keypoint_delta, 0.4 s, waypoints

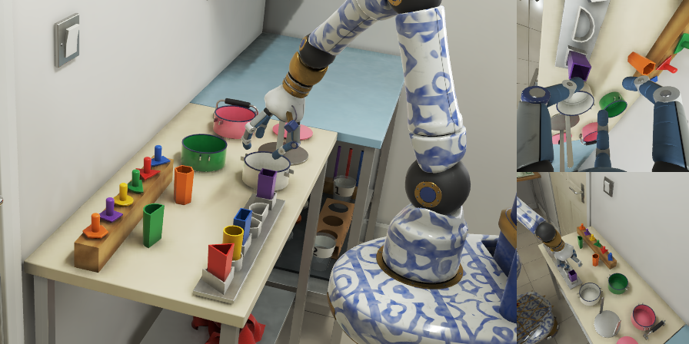R 81 721 1598, -35 92 14, -86 -38 35, 61, tips 0 -38 146, 34 20 146, -33 19 146. Base. Camera 885, 4 44 90, 99 -10 0

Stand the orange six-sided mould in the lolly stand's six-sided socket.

R389508511488498455514507516t500500500i500500500m500500500 B500500500
